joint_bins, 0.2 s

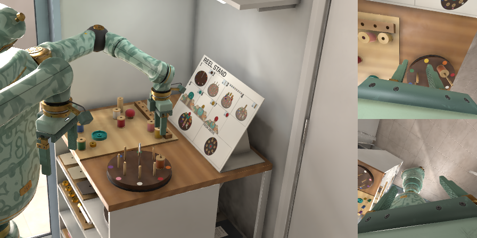R joints 130 43 -93 114 -101 121 -149, 375 -168 366, 0 0 -100, 0 -100 0, 110. L joints 106 86 -111 106 115 -94 89, 388 480 117, 1 0 -100, 64 -77 1, 48. Torso joints 352. Base. Camera 980 -1145 1086, -27 84 -47, 94 33 5

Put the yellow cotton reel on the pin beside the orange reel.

128 128 128 128 128 128 128 255 122 142 130 116 126 133 100 112 128 128 128 128
